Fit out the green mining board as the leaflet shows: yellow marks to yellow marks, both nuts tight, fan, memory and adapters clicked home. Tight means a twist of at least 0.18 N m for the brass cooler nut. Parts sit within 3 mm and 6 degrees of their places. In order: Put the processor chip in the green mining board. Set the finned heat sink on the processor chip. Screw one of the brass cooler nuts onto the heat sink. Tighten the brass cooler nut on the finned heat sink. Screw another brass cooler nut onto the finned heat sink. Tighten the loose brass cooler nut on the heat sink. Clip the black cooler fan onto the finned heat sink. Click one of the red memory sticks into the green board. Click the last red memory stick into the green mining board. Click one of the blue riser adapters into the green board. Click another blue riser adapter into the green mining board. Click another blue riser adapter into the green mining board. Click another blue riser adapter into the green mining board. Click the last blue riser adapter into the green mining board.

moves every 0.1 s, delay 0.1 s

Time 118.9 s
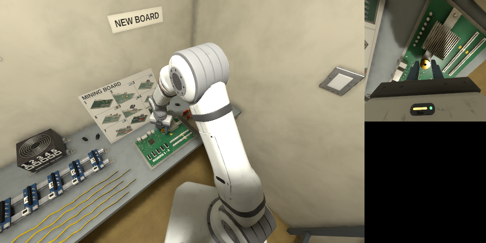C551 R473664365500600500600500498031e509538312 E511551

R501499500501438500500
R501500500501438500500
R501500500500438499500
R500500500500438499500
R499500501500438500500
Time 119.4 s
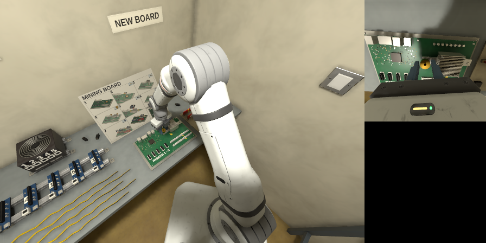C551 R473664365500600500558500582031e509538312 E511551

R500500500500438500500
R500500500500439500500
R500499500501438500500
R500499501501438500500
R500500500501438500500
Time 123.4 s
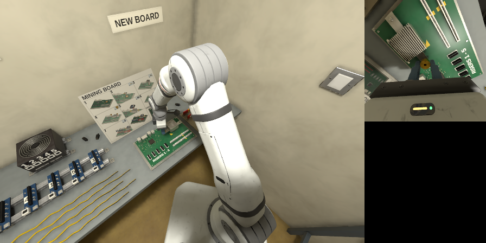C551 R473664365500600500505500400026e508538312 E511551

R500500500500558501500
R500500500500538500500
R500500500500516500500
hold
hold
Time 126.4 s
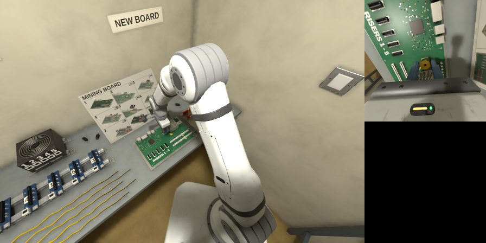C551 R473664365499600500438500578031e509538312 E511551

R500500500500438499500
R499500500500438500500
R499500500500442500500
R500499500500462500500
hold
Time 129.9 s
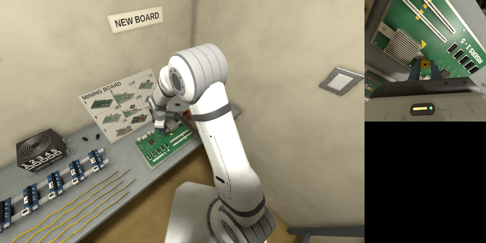C551 R473664365500600500482500402026e509538312 E511551

R501500500500538500500
R501500500500516500500
hold
hold
R501500500500499500510
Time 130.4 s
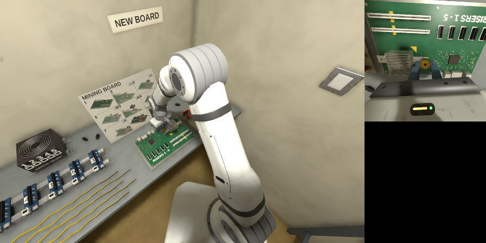C551 R473664365500600500432500426026e509538312 E511551

R501500500500499500505
hold
hold
hold
hold
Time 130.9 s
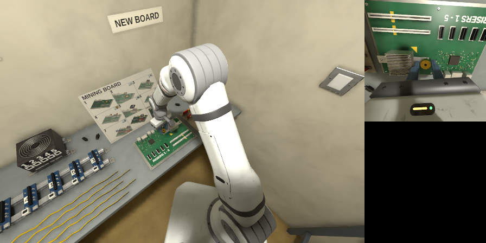C551 R473664365500600500433500426031e509538312 E511551

R499500500500497500500
R499500500500479500500
R500500499500459500500
R500499499500448500500
R500499499500446500500
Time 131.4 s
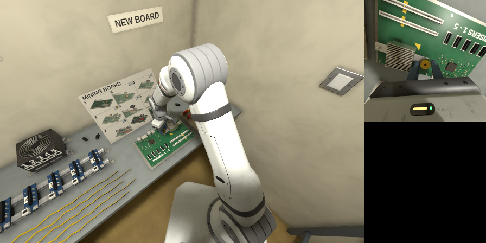C551 R473664365500600500474500404031e508538312 E511551

R500500500501445500500
R500500500501445500500
R500500500500445500500
R500500500500446499500
R501500500500446499500
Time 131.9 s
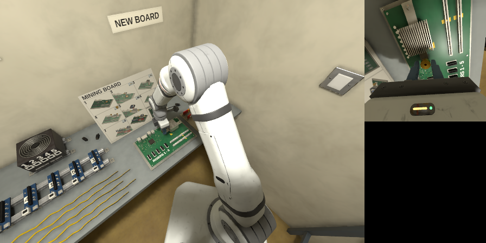C551 R473664365500600500556500417031e508538312 E511551

R500500499500449500500
R500499499500466500500
hold
hold
hold
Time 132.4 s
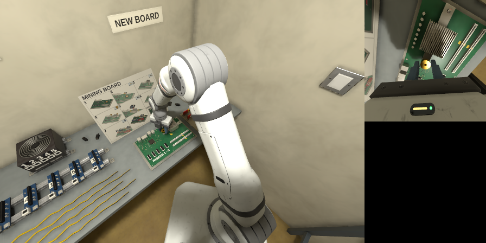C551 R473664365500600500593500462031e508538312 E511551

R500500500500500500469
hold
hold
hold
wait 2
R500500500500513501500
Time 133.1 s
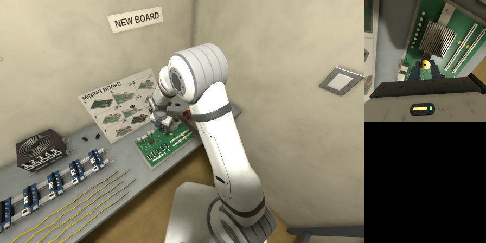C551 R473664365500600500593500462025e508538312 E511551

R499500500500534501500
R499500501500551501500
R499500501500558501500
R499500501500559501500
R500500501500559501500
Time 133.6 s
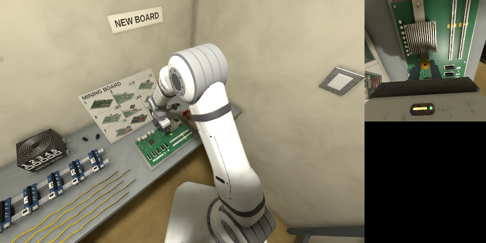C551 R473664365500600500554500416025e508538312 E511551

R500500501500559501500
R500500501500559501500
R500500501500547500500
R500500501500525500500
hold
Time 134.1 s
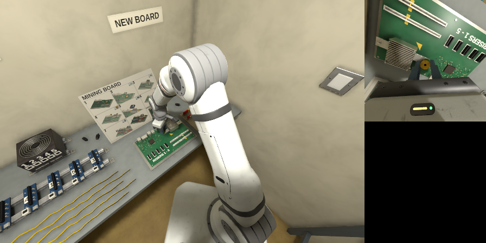C551 R473664365500600500460500408025e508538312 E511551

hold
hold
R500500501500500500510
R500500501500500500506
hold
R500500500500499500500
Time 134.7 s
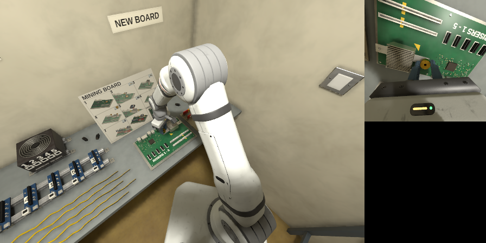C551 R473664365500600500454500411031e508538312 E511551

hold
hold
R500500500
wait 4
R500488500500500500504
R502475502501499500500
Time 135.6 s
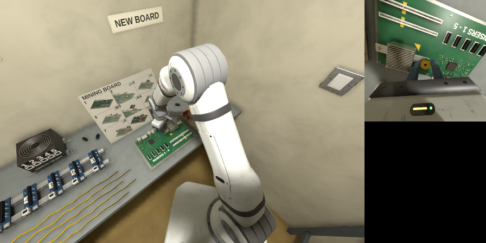C551 R473664365500600500454500411031e508538312 E511551

R507461507504496501500
R514457513507491502500
R524462523512485502500
R532474531515480502500
R538488537515477500500
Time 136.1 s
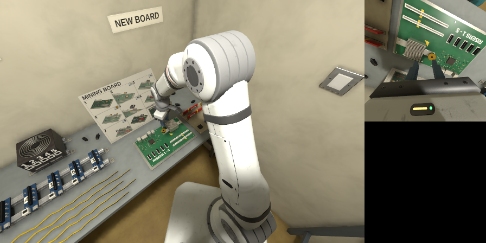C551 R478647371497599510465508407035e517530304 E511551

R541497541515475498500
R543504543513474496500
R544508543510474494500
R544512543506474493500
R543515543503474492500
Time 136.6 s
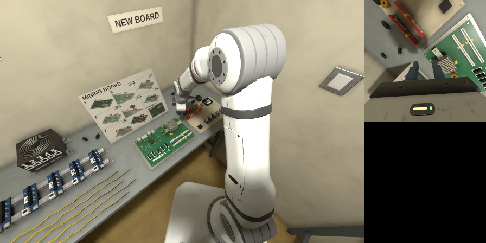C551 R501647393491595530513531406035e529530311 E511551

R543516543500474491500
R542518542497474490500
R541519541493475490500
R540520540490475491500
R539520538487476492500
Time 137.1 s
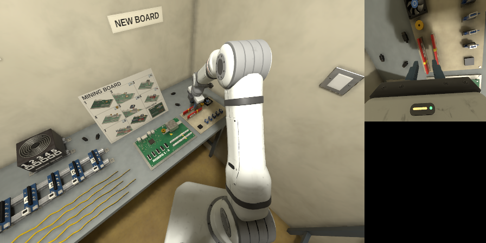C551 R520654413493597523553523418035e535541326 E511551

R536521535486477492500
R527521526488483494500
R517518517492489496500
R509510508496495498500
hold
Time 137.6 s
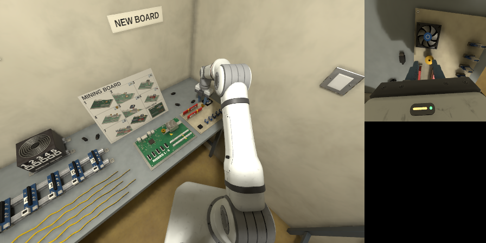C551 R536665428500600500580500440035e541566345 E511551

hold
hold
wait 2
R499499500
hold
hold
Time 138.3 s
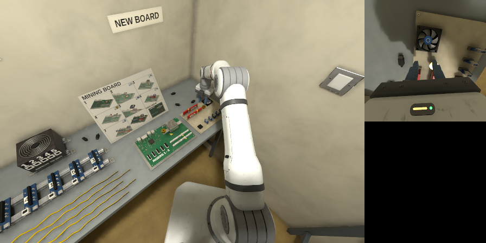C551 R536666429500600500580499440035e541566346 E511551

hold
R500495500500494500500
R500492499500489500500
R500492499500486500500
R501495498500485500500
R501497498500485500500
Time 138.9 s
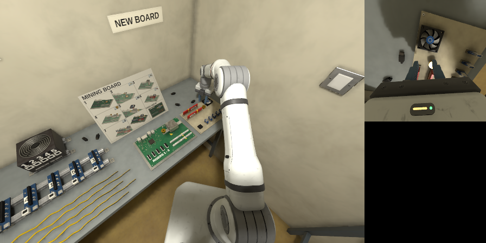C551 R536663429500600500587499450035e541565345 E511551

R501497498500485500500
R500498498500484500500
R500498498500484500500
R500499498500485500500
R501498499500485500500
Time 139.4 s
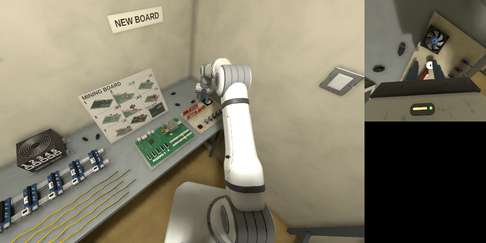C551 R536662428500600500598500479035e541563344 E511551

R501499499500484500500
R501499499500484500500
R500499498500484500500
R500498498500484500500
R501499498500483500500
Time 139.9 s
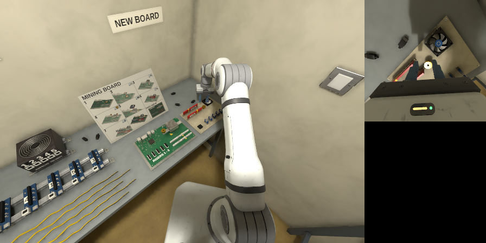C551 R537662427500600500600500507035e541562343 E511551

R501499498500483500500
R501500498500482500500
R500499498500482500500
R500500498500482500500
R501500498500481500500
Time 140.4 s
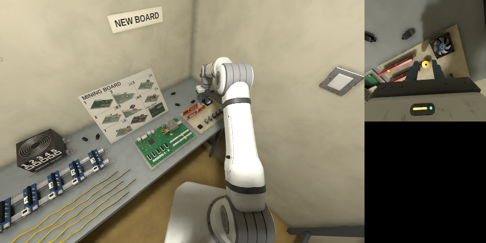C551 R537661426500600500593500537035e541561343 E511551

R501500498500481500500
R501499498500481500500
R500499498500481500500
R501499498500480500500
R501500498500480500500
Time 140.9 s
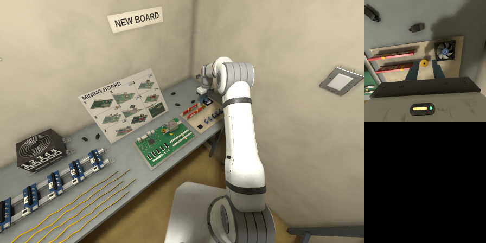C551 R537661425500600500577500563035e541561342 E511551

R501500498500481500500
R500500498500482500500
R500500498500482500500
R501500498500482500500
R501500498500483500500
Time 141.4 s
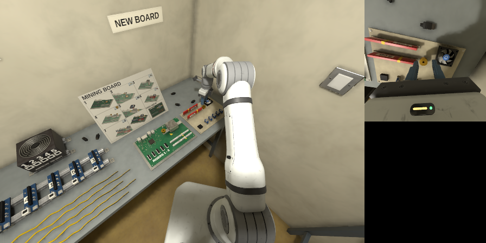C551 R538661424500600500552500586035e542560342 E511551

R501500499500483500500
R500500499500483500500
R500500498500484500500
R501500498500485500500
R501501498500485500500
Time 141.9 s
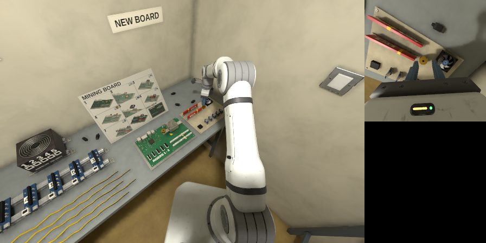C551 R538662423500600500521500598035e542559342 E511551

R501501499500485500500
R500501498500484500500
R500501498500484500500
R500502498500485500500
R501502499500485500500
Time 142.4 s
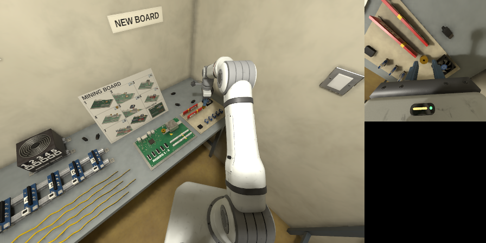C551 R538662423500600500494500600035e542559342 E511551

R501502498500485500500
R501503498500485500500
R500506498500485500500
R500508499500487500500
R500506499500492500500
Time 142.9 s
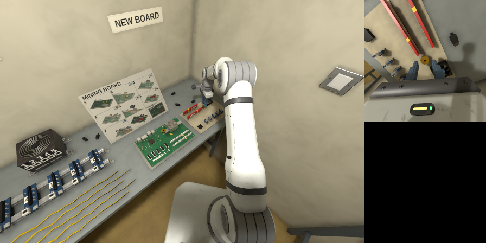C551 R539664422500600499470501595035e542559342 E511551

hold
hold
hold
R501504500
R501508500501499500500
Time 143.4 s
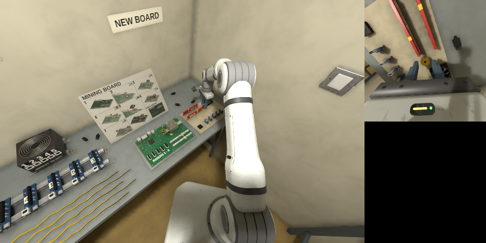C551 R539666422500600499463500593035e542560342 E511551

R501512500
R500512500
R500509500
hold
hold
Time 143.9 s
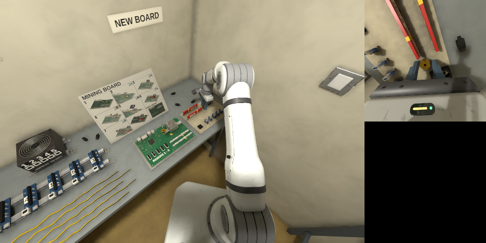C551 R539671422500600500463500593035e542562343 E511551

hold
R500499500500500500487
hold
hold
hold
hold
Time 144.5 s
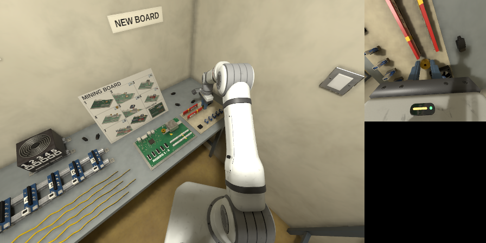C551 R539671422500600500463500593026e542562343 E511551

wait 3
R500490499
R499478499501499500500
R495462496504496500500
R491454492507492501500
R485458486511488501500
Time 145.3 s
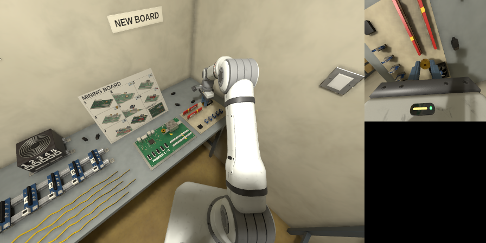C551 R538660421500600504459496591026e542557340 E511551

R481470482514483500500
R474482478515478499500
R470489475515475498500
R467497471513473495500
R465502470510471493500
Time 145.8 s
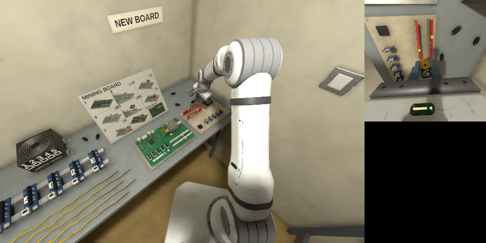C551 R526649411495596527430477568026e538538322 E511551

R463507469504470492500
R464510469499470491500
R465512470493471491500
R465513471489471491500
R468515473484473492500
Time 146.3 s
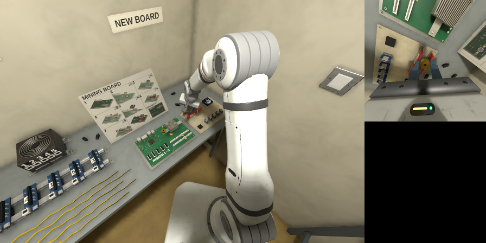C551 R508653395495597525403489523026e530533315 E511551

R471515476483476493500
R479515482485482495500
R487514488489488498500
R494509494494494499500
hold
